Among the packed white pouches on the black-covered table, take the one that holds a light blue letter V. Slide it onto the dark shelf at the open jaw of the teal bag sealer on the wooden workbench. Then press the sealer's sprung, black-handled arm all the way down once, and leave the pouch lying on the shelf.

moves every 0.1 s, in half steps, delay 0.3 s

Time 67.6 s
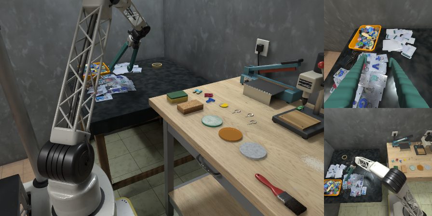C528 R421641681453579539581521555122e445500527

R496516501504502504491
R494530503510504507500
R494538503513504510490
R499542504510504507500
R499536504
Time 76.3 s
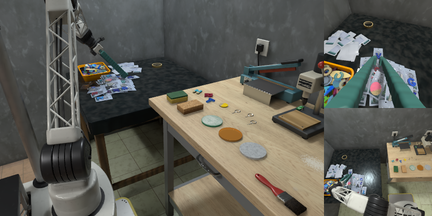C528 R429652680551579534557499418013e397505534

R547478538497494506540
R552488545496494507540
R547494538497496506540
R529496525499496504540
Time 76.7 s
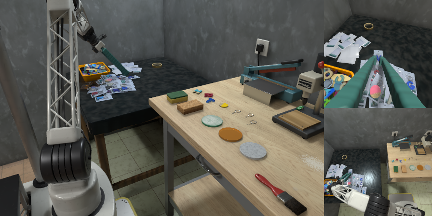C528 R432648683549580535558500418016e400504533

R514496512500496500534
R507498504501498499500
hold
hold
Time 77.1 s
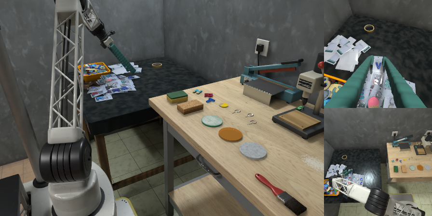C528 R441646690545583533560500420051e407507538

R499500499
hold
hold
R508502506500500500460
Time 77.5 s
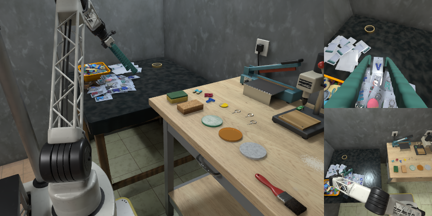C528 R442646691545583534561500421076e407507538

R520506512500500500460
R536514523501498499460
R548516532503496497500
R552522536504496499460
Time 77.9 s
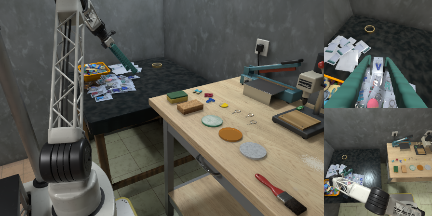C528 R442646691545583534561500421076e407507538

R546524533504496499462
R534526523
R518528513503498497500
R507524504
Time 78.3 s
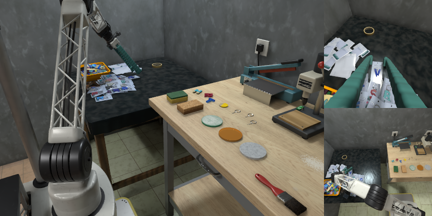C528 R451650697545582535562500422053e412511542

R503518500
R501510499
R500506500
hold
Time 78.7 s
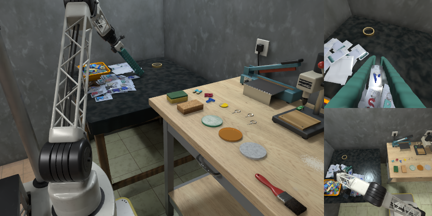C528 R455655701545581537563500423024e414515545

hold
hold
hold
hold
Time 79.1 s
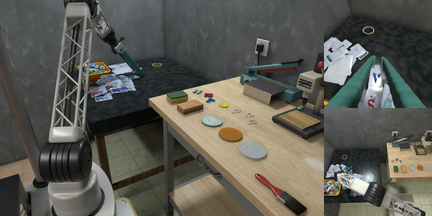C528 R456657701545581537563500423024e414515546

R497498497
R494500494
R490500493
R489500491
R487500490
R487500490
R487502490
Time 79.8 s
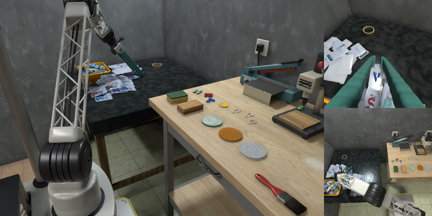C528 R454657700545581537563500423024e413514545

R487502490
R487502490
R489502488
R492502491
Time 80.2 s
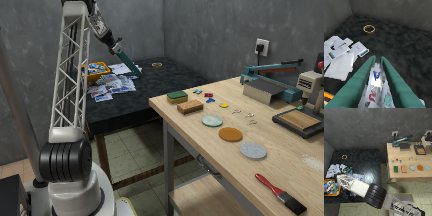C528 R452657698545581538563500423024e412513544

R493502493
hold
hold
hold
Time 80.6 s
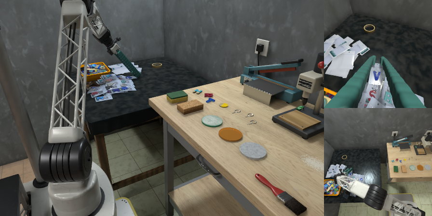C528 R449657696545581537563500423024e410512543

R500494500
R503486500
R504480501
R504480501500500500540
R501486501500500500540
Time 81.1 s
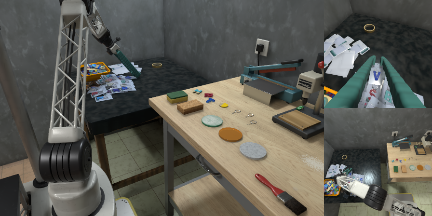C528 R449657696545581537563500423024e410512543

R501494501500500500540
R501498499500500500540
R501500499500500500540
R500498500500500500535
